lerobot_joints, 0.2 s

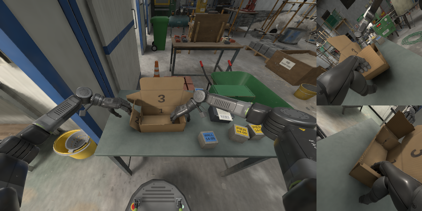R joints 75 38 -91 79 105 -57 -60, 493 -148 23, 1 -11 -99, -2 99 -11, 84, tips 15 -3 124, 21 96 125, 4 96 125, -12 96 122, -27 94 107. L joints 52 49 -52 79 122 -71 -78, 482 202 105, 1 -38 -92, -3 92 -38, 51, tips 15 -14 124, 21 -81 125, 4 -80 126, -12 -81 122, -27 -83 109. Torso joints 290. Base. Head 0 45. Camera 93 0 600, 68 0 -73, 0 -100 0
{"right_j1.pos": 75.0, "right_j2.pos": 38.4, "right_j3.pos": -91.4, "right_j4.pos": 79.0, "right_j5.pos": 105.4, "right_j6.pos": -57.1, "right_j7.pos": -60.4, "right_grip.pos": 87, "right_thumb_x.pos": 15.1, "right_thumb_y.pos": -2.8, "right_thumb_z.pos": 124.4, "right_index_x.pos": 20.6, "right_index_y.pos": 95.9, "right_index_z.pos": 125.1, "right_middle_x.pos": 4.1, "right_middle_y.pos": 96.1, "right_middle_z.pos": 125.1, "right_ring_x.pos": -12.4, "right_ring_y.pos": 96.0, "right_ring_z.pos": 121.5, "right_little_x.pos": -27.4, "right_little_y.pos": 94.2, "right_little_z.pos": 107.3, "left_j1.pos": 52.4, "left_j2.pos": 49.4, "left_j3.pos": -52.0, "left_j4.pos": 78.5, "left_j5.pos": 122.1, "left_j6.pos": -71.0, "left_j7.pos": -78.2, "left_grip.pos": 54, "left_thumb_x.pos": 15.2, "left_thumb_y.pos": -13.8, "left_thumb_z.pos": 124.3, "left_index_x.pos": 21.0, "left_index_y.pos": -80.7, "left_index_z.pos": 125.3, "left_middle_x.pos": 4.3, "left_middle_y.pos": -79.8, "left_middle_z.pos": 125.5, "left_ring_x.pos": -12.2, "left_ring_y.pos": -81.3, "left_ring_z.pos": 121.6, "left_little_x.pos": -27.3, "left_little_y.pos": -83.2, "left_little_z.pos": 108.8, "t1.pos": 289.8, "forward.pos": 0.0, "left.pos": 0.0, "turn_left.pos": 0.0, "pan.pos": 0.0, "tilt.pos": 44.5}

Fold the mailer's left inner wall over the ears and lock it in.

{"right_j1.pos": 75.0, "right_j2.pos": 37.5, "right_j3.pos": -92.4, "right_j4.pos": 78.3, "right_j5.pos": 104.4, "right_j6.pos": -57.2, "right_j7.pos": -59.6, "right_grip.pos": 95, "right_thumb_x.pos": 14.5, "right_thumb_y.pos": -2.3, "right_thumb_z.pos": 124.6, "right_index_x.pos": 20.2, "right_index_y.pos": 96.7, "right_index_z.pos": 125.9, "right_middle_x.pos": 2.3, "right_middle_y.pos": 109.8, "right_middle_z.pos": 124.8, "right_ring_x.pos": -12.4, "right_ring_y.pos": 96.2, "right_ring_z.pos": 121.5, "right_little_x.pos": -28.1, "right_little_y.pos": 96.7, "right_little_z.pos": 105.7, "left_j1.pos": 52.3, "left_j2.pos": 46.7, "left_j3.pos": -52.1, "left_j4.pos": 80.6, "left_j5.pos": 121.8, "left_j6.pos": -67.9, "left_j7.pos": -75.5, "left_grip.pos": 54, "left_thumb_x.pos": 15.3, "left_thumb_y.pos": -13.3, "left_thumb_z.pos": 124.4, "left_index_x.pos": 21.0, "left_index_y.pos": -80.5, "left_index_z.pos": 125.3, "left_middle_x.pos": 4.3, "left_middle_y.pos": -80.2, "left_middle_z.pos": 125.6, "left_ring_x.pos": -12.3, "left_ring_y.pos": -81.5, "left_ring_z.pos": 121.5, "left_little_x.pos": -27.1, "left_little_y.pos": -83.2, "left_little_z.pos": 108.7, "t1.pos": 289.0, "forward.pos": 0.0, "left.pos": 0.0, "turn_left.pos": 0.0, "pan.pos": 0.0, "tilt.pos": 44.5}
